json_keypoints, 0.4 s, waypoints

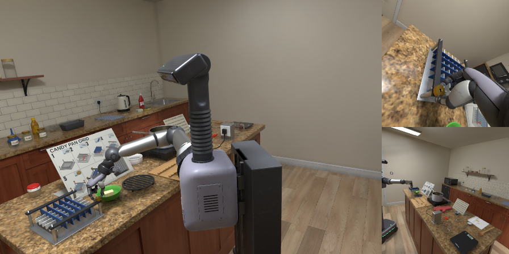R 494 -341 92, 0 0 -100, 94 34 0, 9, tips 9 23 105, 17 52 105, 5 37 60, -8 35 54. Base. Camera 132 734 657, -7 -96 -26, -99 9 -8
{"arm": {"points": [493.8, -341.0, 211.6, 480.0, -345.7, 91.6, 507.2, -336.0, 91.6], "thumb": [8.9, 22.9, 104.5], "index": [17.3, 51.6, 105.1], "middle": [5.4, 37.3, 60.1], "ring": [-8.2, 34.6, 54.2]}, "base": [0.0, 0.0, 0.000]}

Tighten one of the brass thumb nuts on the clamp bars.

{"arm": {"points": [493.2, -340.6, 212.2, 476.9, -346.3, 92.2, 509.2, -334.8, 92.2], "thumb": [13.9, 18.2, 104.8], "index": [11.7, 56.2, 105.1], "middle": [5.5, 37.3, 59.5], "ring": [-8.1, 34.6, 53.4]}, "base": [-0.1, -0.2, 0.000]}
